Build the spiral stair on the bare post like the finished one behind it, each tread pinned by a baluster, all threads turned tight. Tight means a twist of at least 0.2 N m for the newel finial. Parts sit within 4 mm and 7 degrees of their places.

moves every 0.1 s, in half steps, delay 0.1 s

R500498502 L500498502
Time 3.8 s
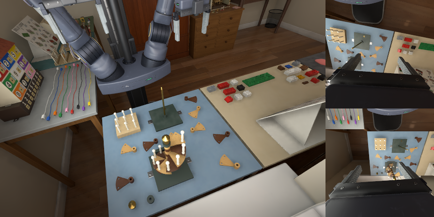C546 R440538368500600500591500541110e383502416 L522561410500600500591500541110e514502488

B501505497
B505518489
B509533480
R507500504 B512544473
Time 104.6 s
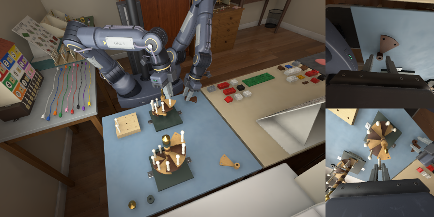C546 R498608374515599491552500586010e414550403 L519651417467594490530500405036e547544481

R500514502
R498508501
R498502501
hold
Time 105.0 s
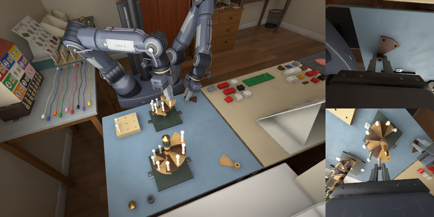C546 R498610374515599491552500586010e414550402 L519652417467594490530500405018e548544481

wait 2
L498496501
L498486501
L498472501
L500452500
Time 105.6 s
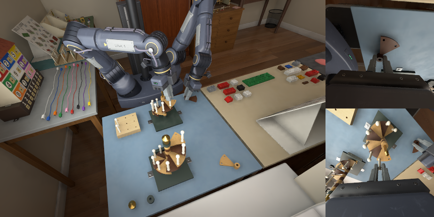C546 R498610374515599491552500586010e414550402 L519650417467594490530500405018e547544481

L500442500
L498452501
L498466501
L498484501
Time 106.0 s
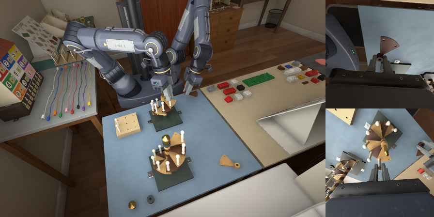C546 R498610374515599491552500586010e414550402 L519640417467594490530500405018e541541488

hold
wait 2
R500500502500498500513
hold
hold
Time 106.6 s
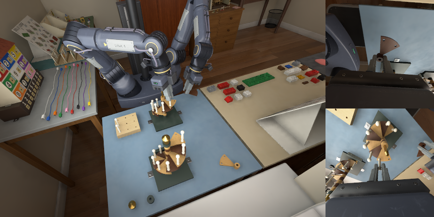C546 R498610374515599491551500586010e414550402 L519639417467594490530500405018e541541488

R498498500
hold
hold
L496492499
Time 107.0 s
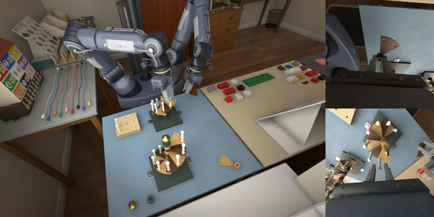C546 R498610374515599491551500586023e414550402 L519639417467594490530500405018e541541488

L491482494
R500492502 L483460484498498500500
R500480502 L474436473500496500500
R481466501498508500500 L465418467500496500500
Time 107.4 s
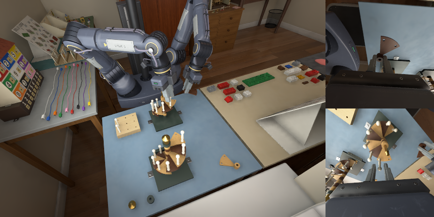C546 R498610374515599491551500586023e414550402 L518635415467594490530500405018e540541489

R451460498500520500500 L460408461500494500500
R419466496500530500503 L459404459
R399482493500534500500e427478546 L459402457500494500500
R393504492500538500500 L457404456500494500500
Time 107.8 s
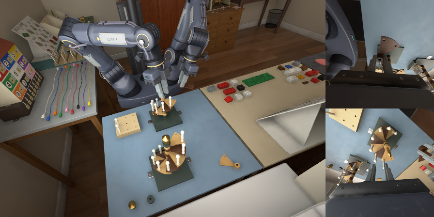C546 R489603373513599489561500579023e408547407 L510618408468594488534500406018e539540489

R393524492500538500500 L454410454500494502500
R396538495500538500500 L448422446500494502500
R399548493500538500500 L439440438
R401554494500538500500 L434464434500496500500
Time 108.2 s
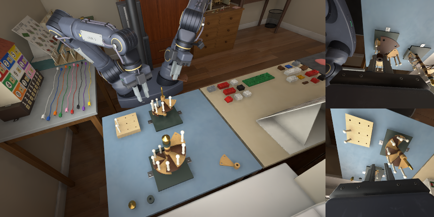C546 R468607372511598486579500561026e394543420 L501599398468594487538500407018e542542480

R401554494500538500500 L439488438500496500500e506520411
R402552496500536500500 L457506456e501516436
R402552494500538500500 L479518478e502510467
R410548496500534502500 L493518496
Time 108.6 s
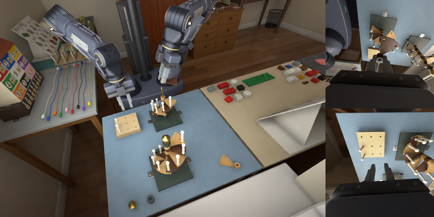C546 R447618370507598484593500537026e387541432 L489595385469594487540501408018e543545463

R422544497500530502500
R447538499500520500500 L501502502
R473530500500510500500
R491518502
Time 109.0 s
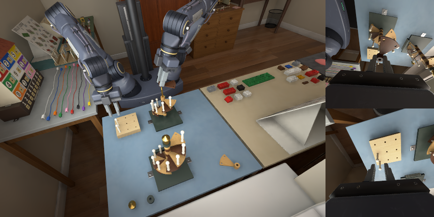C546 R432628370503598483599500517026e386540437 L488598385468594487540500408018e543546462

R500508502
hold
hold
hold
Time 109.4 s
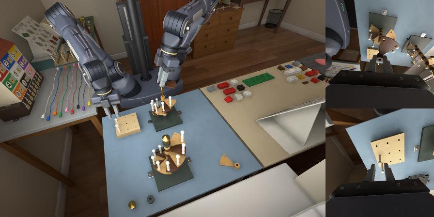C546 R431630370503598483599500516026e386540437 L488598385468594487540500408018e543546462

hold
R500506502 L500506502500498500500
R500514502 L500514502
R500524500 L500522502
R500528500 L500526502
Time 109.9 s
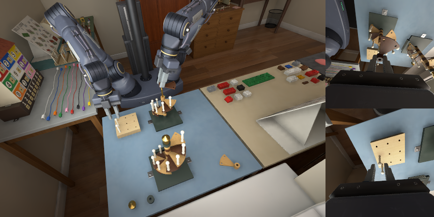C546 R431632370503598483599500516026e386540436 L488600385468594486541501409018e543546462

R500526502 L500534502
R499516504500500500474 L500540502
R501508502 L500546502
L500546502
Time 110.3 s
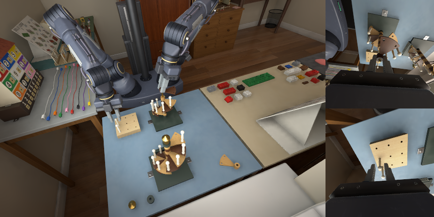C546 R431637370503598483599500516026e386541433 L488607385469594486541500409018e544546461

L501538502
L501526502
hold
L500502502
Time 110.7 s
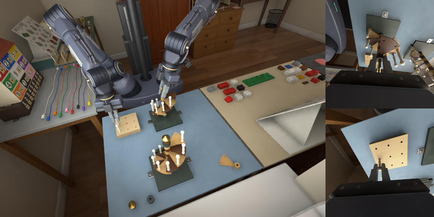C546 R431637370503598483599500516010e386541433 L488614385468594486541501409018e545547460

hold
R500496502
R500490502
R500480502
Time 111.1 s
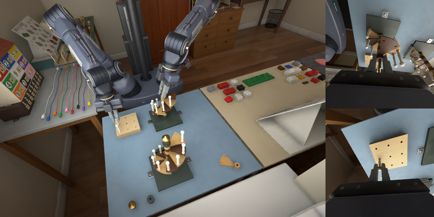C546 R431637370503598483599500516009e386541433 L488614385469594486541501409018e545547460

R500468500
R500460500
R500466502
R500476502
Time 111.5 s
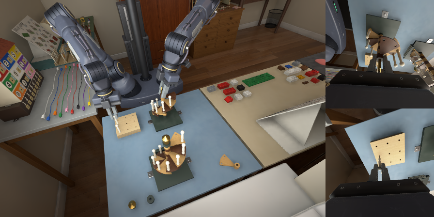C546 R431631370503598483599500516009e386540436 L488614385469594486541501409018e545547460

hold
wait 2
L500500502500500500514
R500498502
hold
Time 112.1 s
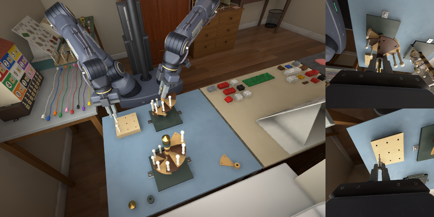C546 R431629370503598483599500516009e386540437 L488614385468594486541501409018e545547460

hold
hold
hold
L501492502
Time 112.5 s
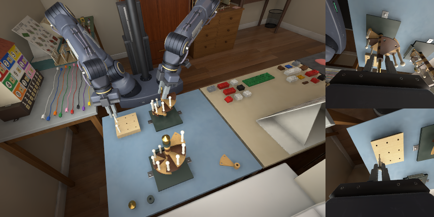C546 R431629370503598483599500516009e386540437 L488615385469594487541501409032e545547460

L503478503
L505458503
L507436506
L515430498498492501504
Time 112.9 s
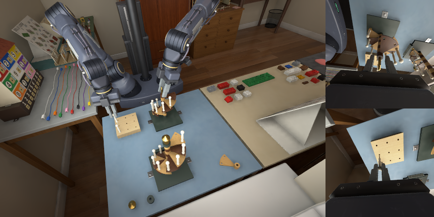C546 R431629370503598483599500516009e386540437 L489611385469594487541501409032e545546461

L529432482497480503500
L544452465497468503500
L554476449497462505500
R508494502 L558502442497462505500
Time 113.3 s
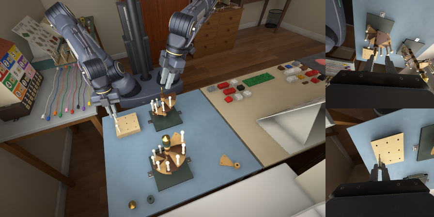C546 R431629370503598483599500516009e386540437 L494598381469593481552500415034e544545464

R517486504 L559518438495460505500
R539470508 L556526440495460505500
R563454513 L555530444495462505500
R584440517 L557534444495460503500
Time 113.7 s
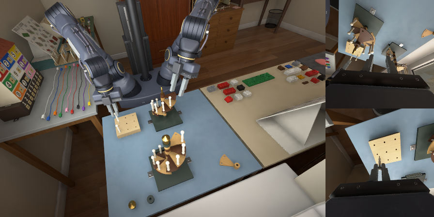C546 R434626370503598483599500516009e386540437 L506600369472591471573500432036e545546461

R593434517 L555538446493462502500
R593432517 L552538447493462502500
R593430517 L554540448493462502500
R595430517 L554540448493460502500
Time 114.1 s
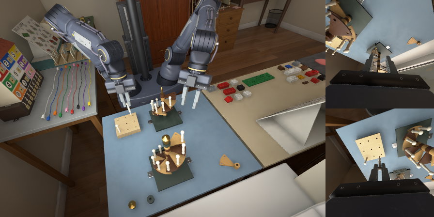C546 R452613373503598483599500516009e389541429 L517608357479590461589500454036e546549457

R595432517 L554540448491460502500e504518468
R595436517 L552538447492462500500
R600438519e570514441 L554540448492462500500
R602452519 L554538449494462500500
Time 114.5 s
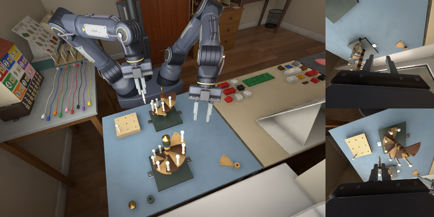C546 R472599376503598483599500516009e399542419 L528617346490587452598500481036e546552450

R608472521 L556540448494460500500
R604494520 L556540448492460498500
R591514516 L556540450492460498500
R563524512 L554538449492462498500
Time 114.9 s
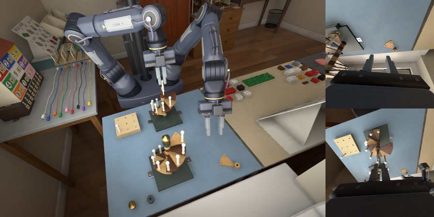C546 R494593380502599483599500516009e417546409 L540625335504585447600500508036e543556441

R532528506 L553538451492462498500
R510522502 L556538450493460496500
L555538452493460496500
L550536455495464497500
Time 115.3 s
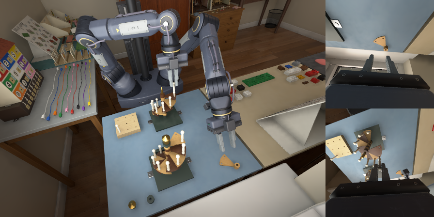C546 R503598381503598483599500516009e425548407 L551634324520582447594500535036e539562430

R498498501 L545536462495468497500
L531530473497478497500
L516526485
L505518497
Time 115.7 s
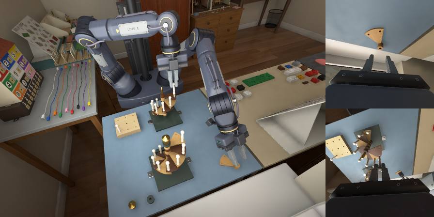C546 R502599381503598483599500516009e424548407 L560641316533580450584500555036e534571420

hold
hold
hold
hold
L500498502500498500500
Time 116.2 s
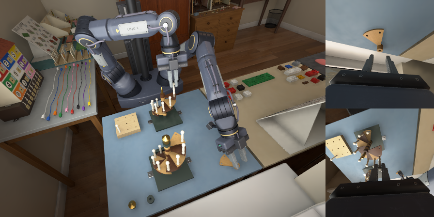C546 R502598381503598483599500516009e424548407 L561644315533580450583500556036e534572419

R498502501 L498502501
R498506500 L498510501
R498512500 L498520501
R498516500 L498528501
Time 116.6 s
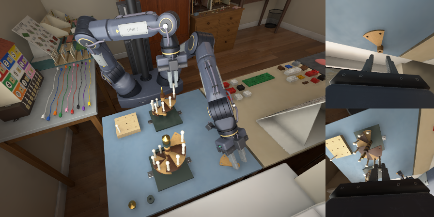C546 R502599381503598483599500516009e424548407 L561645315534580450583500556036e534573418

R498520501 L498528501
R499520504 L498520501
R499520504 L500510502500500500464
R500518502 L500504502
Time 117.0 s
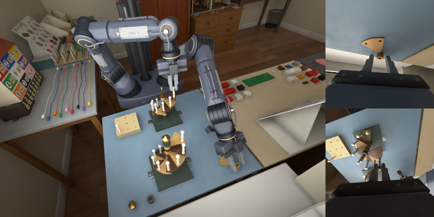C546 R502604381503598483599500516009e424548407 L561651315534580450583500556036e533575417

R498512501
hold
R500500502
hold
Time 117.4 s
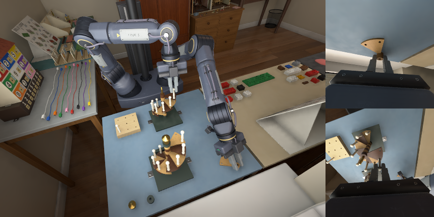C546 R502606381503598483599500516009e423548406 L561651315534580451583500556018e533575417

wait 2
L498490501
L498478501
L498460501
L500446502
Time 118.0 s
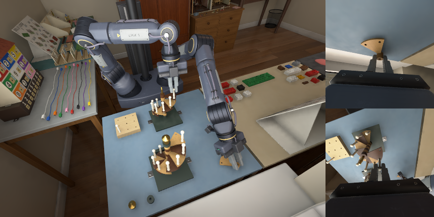C546 R502606381503598483599500516009e424548406 L561649315534580450583500556018e533574417

L500444502
L500458502
L500476502
L500488502
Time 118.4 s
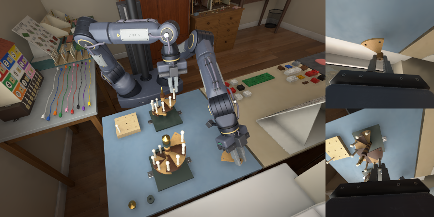C546 R502606381503598483599500516009e424548406 L561640315534580451583500556018e533571420

hold
hold
hold
R500498502500500500514 L494494507498506500500
L485488513498512500500
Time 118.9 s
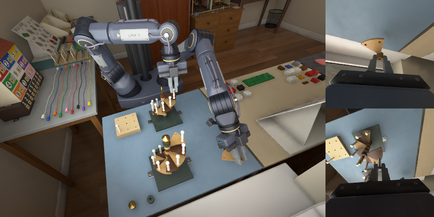C546 R502606381503598483599500516009e424548406 L561638315534580451583500556018e533571420

L471478524500520500500
R498500501 L461470534500528500500e524464543
L454462542500536500500
R500496502 L450462543500538500500
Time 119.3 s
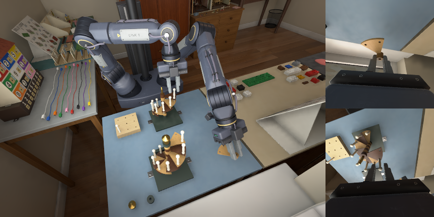C546 R502606381503599483599500516023e424548406 L556635319527580446589500545018e536565426

R500484502 L448460545502538500500
R494472500 L448462543502538500500
R473454493500496500500 L448460545500540500500
R448444485500492500503e455490505 L445462546500540500500
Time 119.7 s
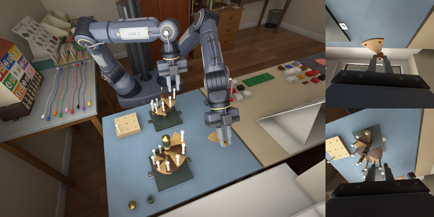C546 R502603381503598483599500516023e424548407 L546627328512580441598500519018e542557438

R421448476500488500500 L445460546500540500500
R408466473500488500500 L447462547502538500500
R402496472500486500500 L449462547502538500500
R402524472500486500500 L447462547500538502500
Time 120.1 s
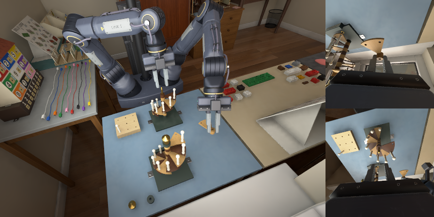C546 R488594376504598483597500523026e411545410 L535619338495580440600499491018e547553448

R404546472500488500500 L447462547500540502500
R408556473500488500500 L447462547500540500500
R412562474500486502500 L449460549500540500500
R412562474500486502500 L449462549500540500500
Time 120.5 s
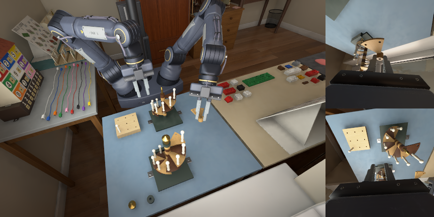C546 R469602371506598484595499532026e396543418 L524612347479580444594500465018e550552456

R415562477500488500500 L449462549500538500500
R416562475500488500500 L449462549502538500500
R412564474500488500500 L448462551502540500500
R416560475500488500500 L449464549500540500500
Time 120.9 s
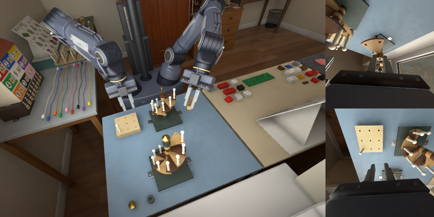C546 R451615365507598484591500541026e389542425 L514604357464580452580500441018e552550462

R427554480500488500500 L448466551500538500500
R440548483500490500500 L448466553500540500500e506504508
R465536491 L447472555500540500500e507506504
R486526497 L449478555500538500500
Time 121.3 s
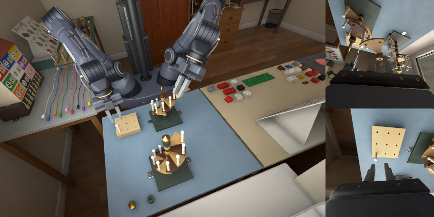C546 R436627361509598485587499548026e386542428 L504597367453580463561500420018e553550464

R498514501 L446484559502538500500
R500504502 L446490559502538500500
L450500552500534500500
L461506542500526500500
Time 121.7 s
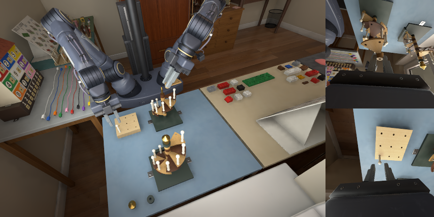C546 R434630360509599485587500549026e385543427 L493594379444580478537500407018e553550465

L475514527500516502500
L490518514
L499514504
hold
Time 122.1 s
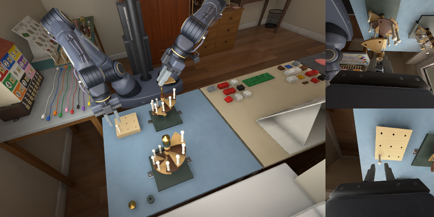C546 R434630360509599485587500549026e385543427 L487596385442580485525500403018e554551465

L500500502
hold
R500500502 L500500502
R500506502 L500508502
R500514502 L501516502500500498500
